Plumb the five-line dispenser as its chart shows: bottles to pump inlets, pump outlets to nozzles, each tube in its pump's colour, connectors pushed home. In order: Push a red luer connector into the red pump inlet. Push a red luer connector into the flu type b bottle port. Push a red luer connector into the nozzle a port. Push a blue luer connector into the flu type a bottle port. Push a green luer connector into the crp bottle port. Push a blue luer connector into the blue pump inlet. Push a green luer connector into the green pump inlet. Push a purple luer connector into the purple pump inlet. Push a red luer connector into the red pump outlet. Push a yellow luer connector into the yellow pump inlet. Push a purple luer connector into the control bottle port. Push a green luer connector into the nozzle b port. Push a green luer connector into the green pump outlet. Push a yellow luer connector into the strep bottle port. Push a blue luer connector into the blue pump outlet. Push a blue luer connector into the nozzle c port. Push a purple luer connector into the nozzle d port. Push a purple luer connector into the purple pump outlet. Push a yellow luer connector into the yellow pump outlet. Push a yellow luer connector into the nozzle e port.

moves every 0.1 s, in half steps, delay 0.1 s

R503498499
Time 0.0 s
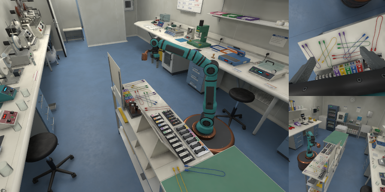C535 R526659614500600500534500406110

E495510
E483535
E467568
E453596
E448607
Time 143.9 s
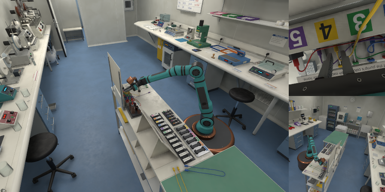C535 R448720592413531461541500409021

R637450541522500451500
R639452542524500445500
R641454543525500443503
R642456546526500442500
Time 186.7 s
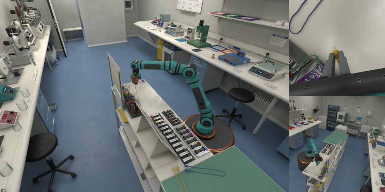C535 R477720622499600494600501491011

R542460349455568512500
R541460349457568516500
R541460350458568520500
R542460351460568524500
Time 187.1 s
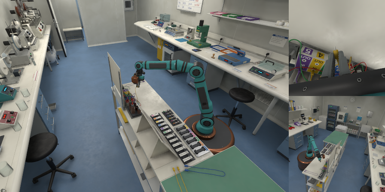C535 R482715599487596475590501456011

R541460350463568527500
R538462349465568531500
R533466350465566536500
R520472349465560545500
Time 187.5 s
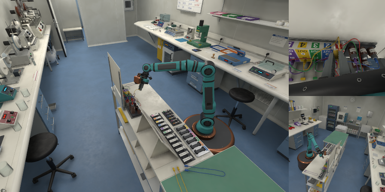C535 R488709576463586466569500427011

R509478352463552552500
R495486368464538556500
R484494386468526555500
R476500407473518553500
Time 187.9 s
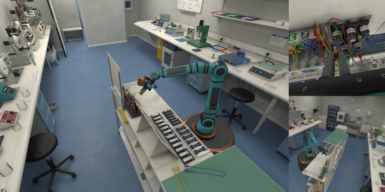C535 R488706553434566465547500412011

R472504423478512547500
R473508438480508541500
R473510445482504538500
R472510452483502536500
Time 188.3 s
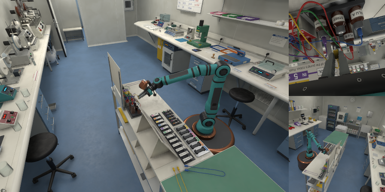C535 R484707541418543462542500409011

R473508453484502535500
R476506461486502531500
hold
hold
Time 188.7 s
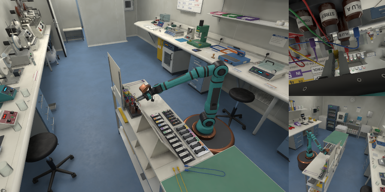C535 R480708534412525460541499409011

hold
hold
R501496498
hold
hold
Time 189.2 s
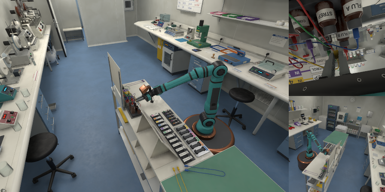C535 R479709533411522460541499409011

R506504501
R511514505501500503500
R513522506
R513528506
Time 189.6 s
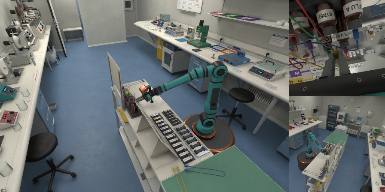C535 R479709533411521460541500409011

R509526504500500500500
R507520503
R504512500
hold
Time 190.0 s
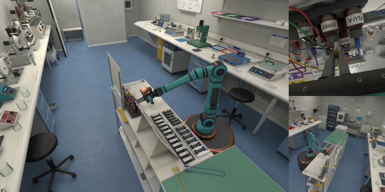C535 R481714534411521460541500409011

R503500499
hold
hold
R503502499
R503508499
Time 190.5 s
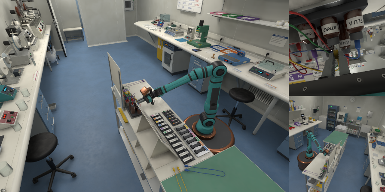C535 R481714534411521460541500409011

R503516499
R503518499
R503522499
R502524501
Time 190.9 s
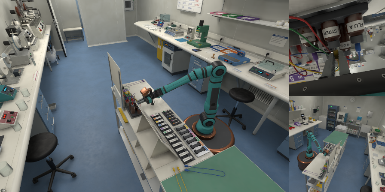C535 R481716534411520460541500409011

R502524501
R502518501
R503504499
R503498499
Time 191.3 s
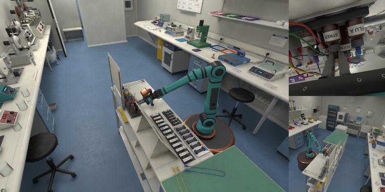C535 R481718534411519460541500409011

R503496499
hold
hold
hold
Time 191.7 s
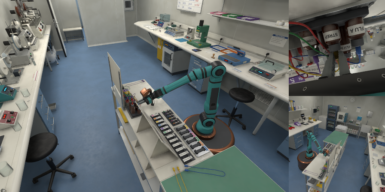C535 R481718534411521460541500409011

R502496501500500500510
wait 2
R503496499
R506494501
R523484508
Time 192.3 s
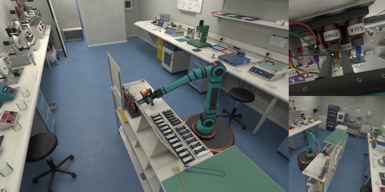C535 R481718534411521460541500409021

R545468516501500498500
R579452516504498491500
R603442511508496482500
R610444499512494473500
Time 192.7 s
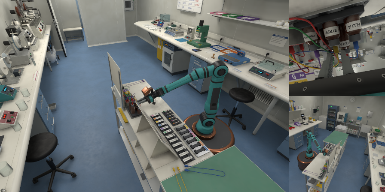C535 R486714536411522460541500409021

R604452491517494468500
R592460484518494467500
R589464481519494465500
R590464480518494464500
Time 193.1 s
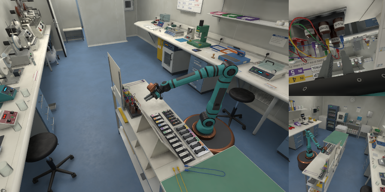C535 R502707535417538459545500410021

R593462480519494463503
R602460472521494459500
R614456463525492457500
R624456451527490455500
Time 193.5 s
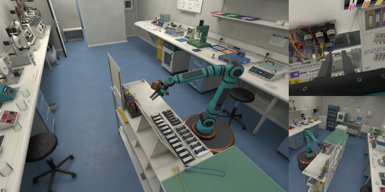C535 R516701531428557460548499412024

R626456438526488457500
R621462422525486461500
R613466407522484467500
R604472393517484473500
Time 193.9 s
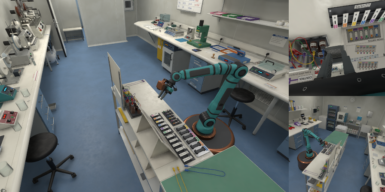C535 R534695522445576466553500415024

R594476380513482480500
R584484371510482485500
R580486365508480489500
R576488362505482489500
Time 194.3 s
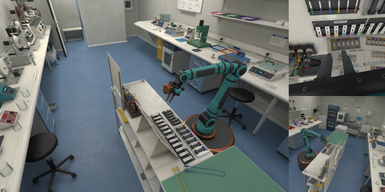C535 R549691505457585469560501420024

R576490362506480489500
R575490363506480489500
R575490362506480490500
R576490361505482491500
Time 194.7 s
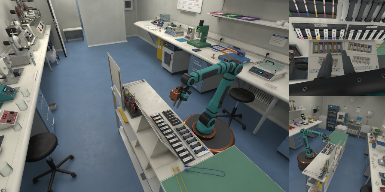C535 R560690484464588470567501426024

R576488360505482491500
R576490362506482491500
R576490361507480490500
R575490361507480490500
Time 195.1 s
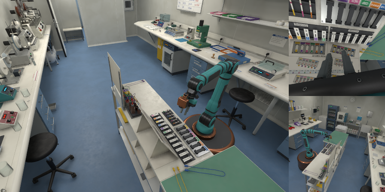C535 R571688464471591470573501432024

R573490359508480490500
R565490358506482492500
R555490352507482492500
R538492349505482494500
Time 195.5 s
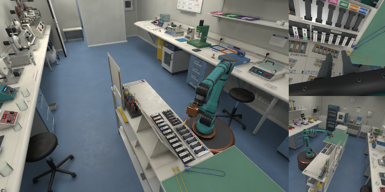C535 R582686443477593472579501439024

R523494346505482494500
R503496348503484493500
R486498355501486494500
R476498378501490497500
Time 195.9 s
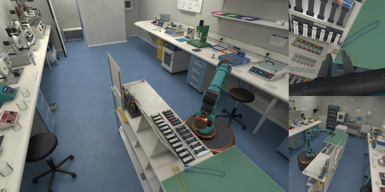C535 R586685419482595474584501446024

R474500405499492498500
R480498440
hold
hold
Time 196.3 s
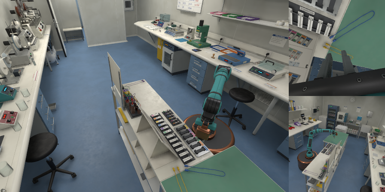C535 R582685402485595474587500450024

hold
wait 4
R500496504
hold
hold
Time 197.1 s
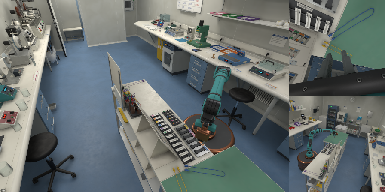C535 R581685401485595473587500451024

hold
R497506499503486498500
R494518497508470498500
R488532491515452494500
R486544485520438495500
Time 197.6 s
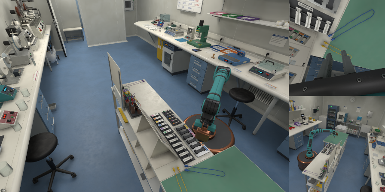C535 R581686401487596474589500455024

R484550483524428494500
R483554480524422496500
R482552482524420499500
R482552482526420501500
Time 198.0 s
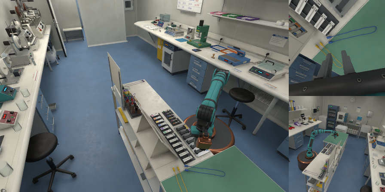C535 R578694398497598482599501489024

R480552482526420504500
R482554482525420507500
R481554482525420509500
R481554481523422512500
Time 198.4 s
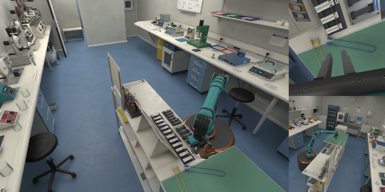C535 R575702395501600495595501532024

R481554480522422514500
R481554482520422517500
R482554481518420519500
R482552481515420519500
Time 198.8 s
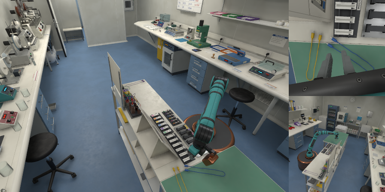C535 R572711391493600506573501568024

R483550480513422521500
R482548481510426522500
R485542485508438519500
R488530488504452516500
